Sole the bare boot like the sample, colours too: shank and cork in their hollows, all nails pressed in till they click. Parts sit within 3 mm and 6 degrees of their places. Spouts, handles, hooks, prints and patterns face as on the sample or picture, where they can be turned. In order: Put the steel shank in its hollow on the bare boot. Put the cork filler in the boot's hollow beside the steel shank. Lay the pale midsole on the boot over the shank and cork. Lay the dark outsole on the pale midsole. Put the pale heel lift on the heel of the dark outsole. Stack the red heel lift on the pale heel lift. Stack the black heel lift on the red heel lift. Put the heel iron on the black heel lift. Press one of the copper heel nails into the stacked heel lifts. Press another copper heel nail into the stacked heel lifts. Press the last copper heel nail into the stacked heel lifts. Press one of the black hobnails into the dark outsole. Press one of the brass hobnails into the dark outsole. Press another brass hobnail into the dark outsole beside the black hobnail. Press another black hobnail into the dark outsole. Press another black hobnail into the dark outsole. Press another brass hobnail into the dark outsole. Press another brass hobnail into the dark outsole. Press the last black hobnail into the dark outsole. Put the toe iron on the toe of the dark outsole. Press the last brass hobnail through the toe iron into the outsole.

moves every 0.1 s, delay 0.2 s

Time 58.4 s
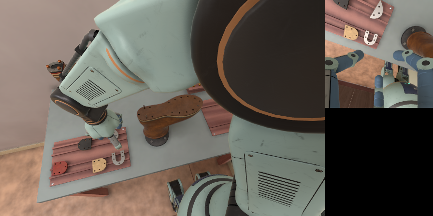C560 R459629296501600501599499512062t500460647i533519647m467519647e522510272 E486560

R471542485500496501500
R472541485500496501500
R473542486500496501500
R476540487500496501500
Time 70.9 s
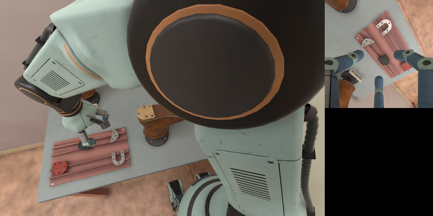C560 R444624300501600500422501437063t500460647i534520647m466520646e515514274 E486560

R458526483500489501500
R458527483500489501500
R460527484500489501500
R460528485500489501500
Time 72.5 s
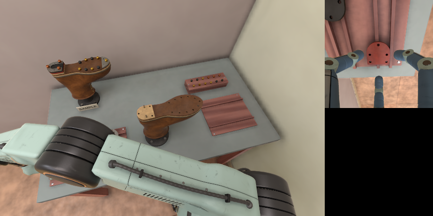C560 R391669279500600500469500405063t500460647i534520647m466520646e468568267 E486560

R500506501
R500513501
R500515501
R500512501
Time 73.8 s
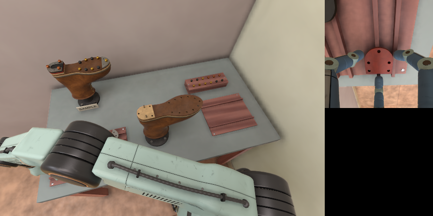C560 R391677279500600500469500405060t500463647i533519647m467519646e467573268 E486560

Rt500505500i496498500m504498500
Rt500506500i496497500m504498500
Rt500500499i496497500m504497500
Rt500499500i496497500
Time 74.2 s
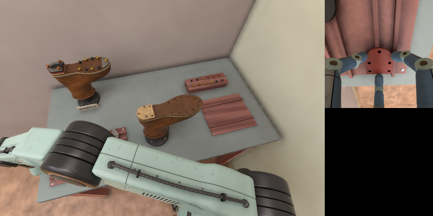C560 R391677279500600500469500405050t500468647i529517647m471517646e467573268 E486560

Rt500502500i499499500m500499500
Rt500507499i494497498m506497498
R500501501t500511497i488494496m511494496
Rt500511496i486492494m514492495
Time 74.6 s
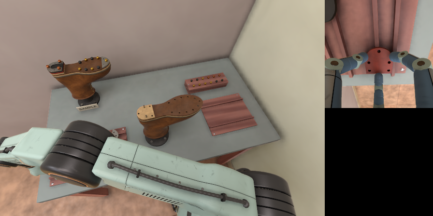C560 R391677279500600500469500405045t500470647i527515647m473515647e467573268 E486560

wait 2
R500496500
R500491500500501500500
R502487501500504500500
R504486502500508500500
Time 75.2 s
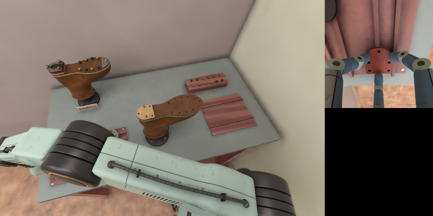C560 R391677280500600500469500405044t500472646i527515647m473515647e467572268 E486560

R508484503500513500500
R513482505500516500500
R516480506500517499500
R517480507500518499500
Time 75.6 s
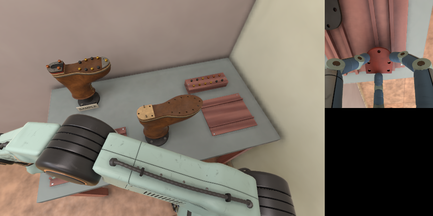C560 R393670280500600500458500409044t500472646i527515647m473515647e469566268 E486560

R518481507500518500500
R518481507500518500500
R519482507500517499500
R519482507500518499500
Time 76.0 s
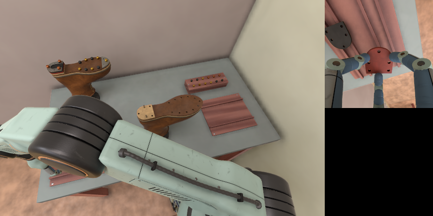C560 R400662283500600500435500424044t500472646i527515647m473515647e474554271 E486560

R520482508500518500500
R520482508500517500500
R519482508500517499500
R520482508500518499500
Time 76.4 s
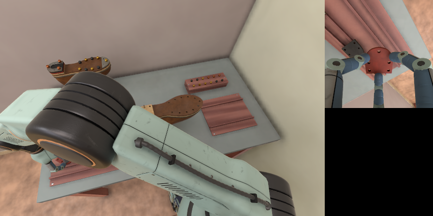C560 R409654287500600500417500444044t500472646i527515647m473515647e481544272 E486560

R520482508500518500500
R520483507500518500500
R521483508499518499500
R521482508499518499500
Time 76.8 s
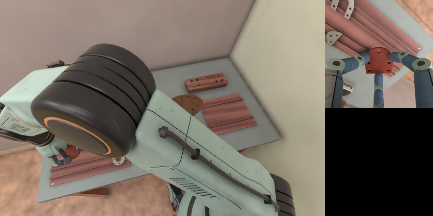C560 R417646290499600501405500468044t500472646i527515647m473515647e488535274 E486560

R521482508500518499500
R521483508500517499500
R521483509500517500500
R521483509500518500500
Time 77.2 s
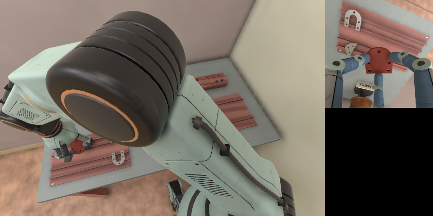C560 R427638293500600500400500496044t500472646i527515647m473515647e497527275 E486560

R520483508500518499500
R521483508500518499500
R521484508500517500500
R521484508500517500500
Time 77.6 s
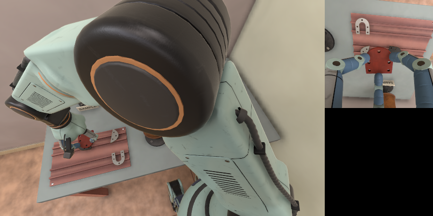C560 R437630298500600500403500526044t500472646i527515647m473515647e508519275 E486560

R521484508500518499500
R520485508500518499500
R520485508500518500500
R521486508500518500500
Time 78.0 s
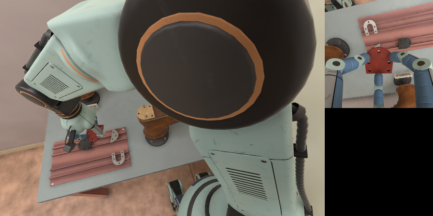C560 R445624301500600500412500548044t500472646i527515647m473515647e514515274 E486560

R521486508500518499500
R520487508500517499500
R520487508500517499500
R521488508500518500500
